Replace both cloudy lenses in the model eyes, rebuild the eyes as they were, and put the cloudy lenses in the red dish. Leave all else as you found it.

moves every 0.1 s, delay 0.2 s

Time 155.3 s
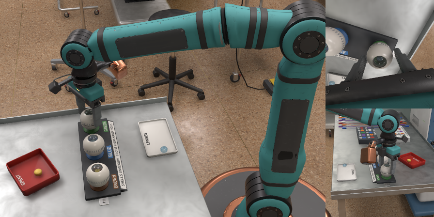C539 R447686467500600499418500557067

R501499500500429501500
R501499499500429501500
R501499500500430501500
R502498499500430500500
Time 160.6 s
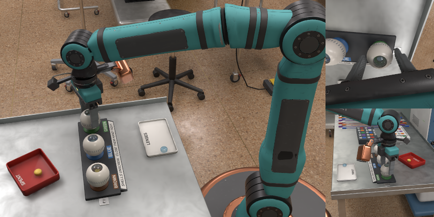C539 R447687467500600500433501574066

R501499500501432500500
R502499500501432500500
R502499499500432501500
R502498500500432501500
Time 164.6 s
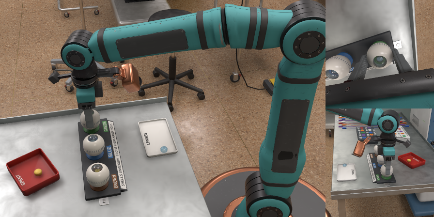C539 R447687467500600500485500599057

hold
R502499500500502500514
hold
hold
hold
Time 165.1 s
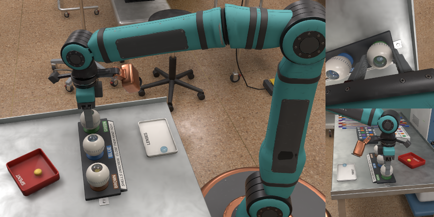C539 R447687467500600500487500599066

R501498499
hold
hold
R501499500
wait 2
R501487500
R502474499
R502456497500499500500
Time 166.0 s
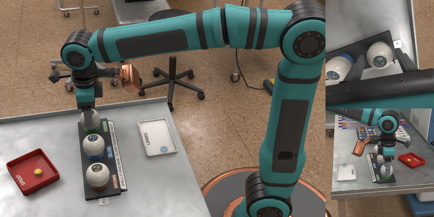C539 R447687467500600500488500599071

R503445492500498500500
R505441480500496500500
R509445467500493501500
R513458452500490501500
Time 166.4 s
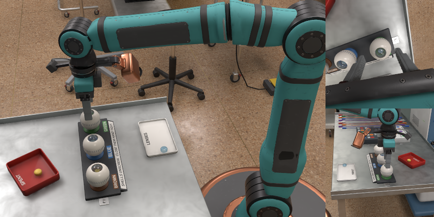C539 R448675466500600500487500599071

R515474441500488500500
R516492435500486500500
R516505433499486500500
R517516434499485500500
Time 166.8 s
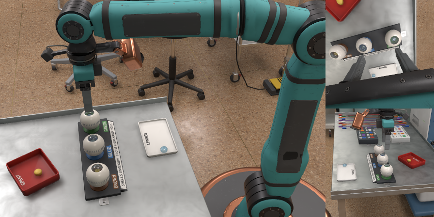C539 R452659449500600501475499597071

R517523435499486500500
R516531439499486500500
R514534444499488500500
R511532459499491500500
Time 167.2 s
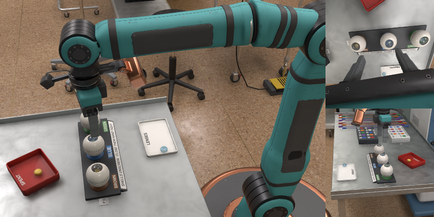C539 R457665427500600501459499591071

R507528474500494500500
R503518489
hold
R501502499499500500500
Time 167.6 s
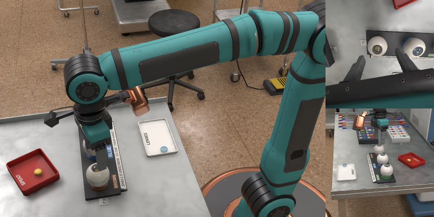C539 R460674414500600500451499587071

hold
hold
R501511500
R501522500
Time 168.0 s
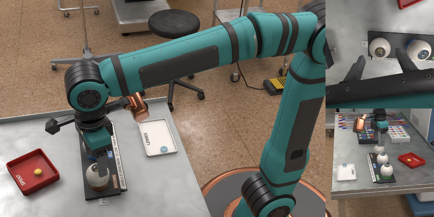C539 R460677413500600500450500587071

R501527500
R500523500
R501514501
R501507501
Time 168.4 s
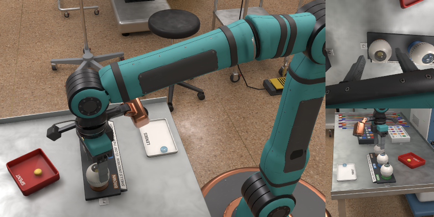C539 R460684413500600500450500587071

hold
hold
R501499500
R501499500500500500478
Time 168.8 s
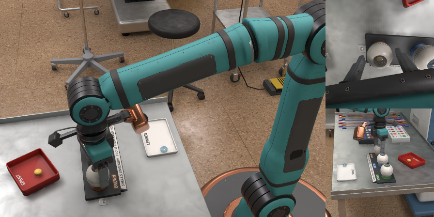C539 R460687414500600500450500587071

hold
hold
hold
hold
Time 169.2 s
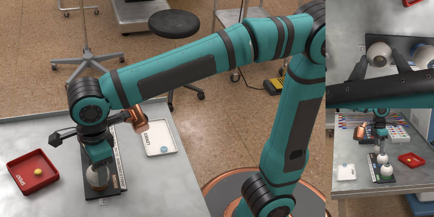C539 R460687414500600500450500587057

hold
R501499500500481500500
R501499500500461500500
R501499500500443500500
R501499500500435500500
R501499499500431500500
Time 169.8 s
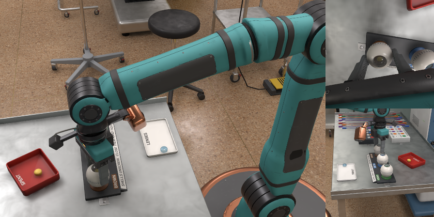C539 R460687414500600500436500577057

R501498499500430500500
R501499499500430500500
R501499499500431500500
R501499499500431500500
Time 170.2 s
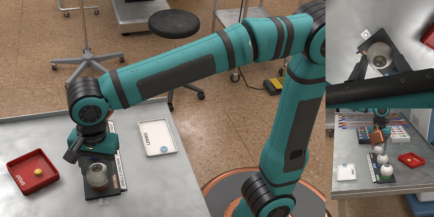C539 R460687414500600500400500498057

R502498499500430500500
R502498500500430500500
R502498500500430500500
R502499500500431500500
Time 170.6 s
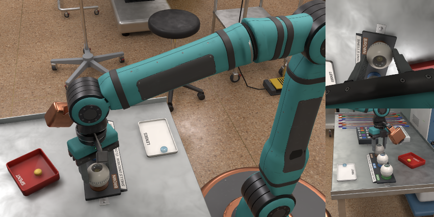C539 R460687414500600500434500425057

R502499500500430500500
R502499500500430500500
R502499500500430500500
R502498500500431500500
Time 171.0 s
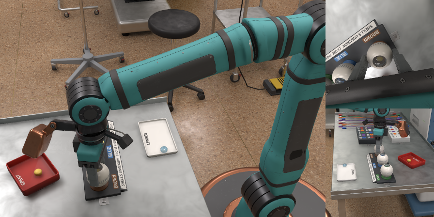C539 R460687414500600500500500400057

R502499500500431500500
R502499500500430500500
R502498500500430500500
R502498500500430500500
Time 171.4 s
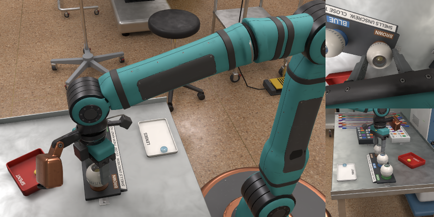C539 R460687413500600500580500440057

R502498500500431500500
R501499500500431500500
R501499500500430500500
R501499500500430500500
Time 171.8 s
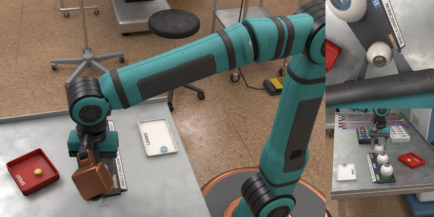C539 R460686413500600500600500509057

R501499500500430500500
R501498500500431500500
R501499500500438500500
R501499500500448500500
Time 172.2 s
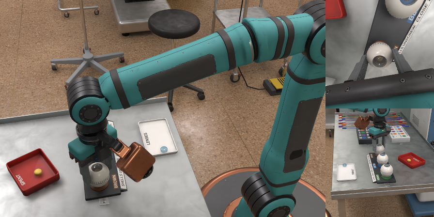C539 R460686413500600500561500579057

R501499500500466500500
hold
R501499500500494500500
hold
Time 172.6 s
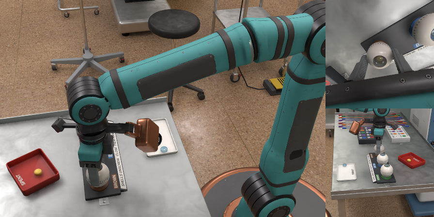C539 R460686414500600500501500600057

hold
R501499500500500500510
R501499500500500500509
hold
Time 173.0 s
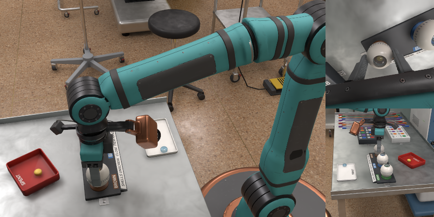C539 R460686414500600500496500600057

hold
R501498500500502500500
R501498500500516500500
R501499500500535500500
R501499500500553501500
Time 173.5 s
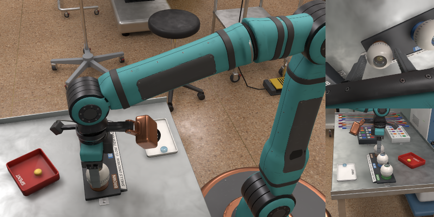C539 R460686413500600500497500600066

R501499500500563501500
R501499500500568500500
R501499500499570500500
R501499500499570500500
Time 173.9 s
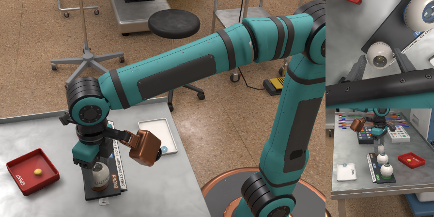C539 R460686413500600500554500584066

R501499500500570500500
R502499500500570500500
R501499500500570500500
R501498500500570501500
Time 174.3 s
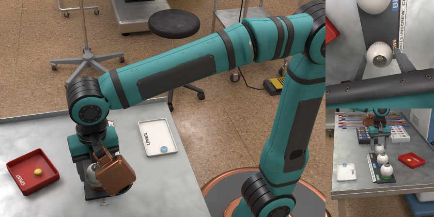C539 R460686413501600500599499516066

R501498501500570501500
R501499500500571501500
R501499500500571501500
R501499500500570500500
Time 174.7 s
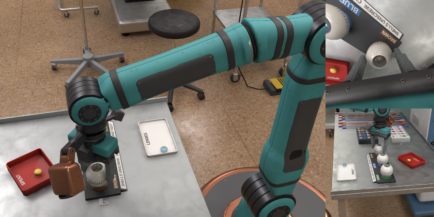C539 R460686413500600500578500438066

R501499500500570500500
R501499500500568500500
R501499500500560501500
R501499500501548501500
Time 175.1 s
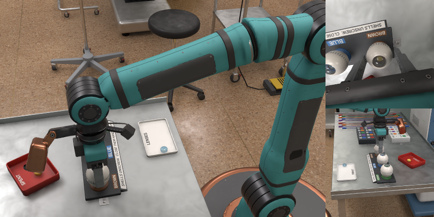C539 R460686413501600500506500400066

R501499500501531500500
R501499500500518500482
hold
hold
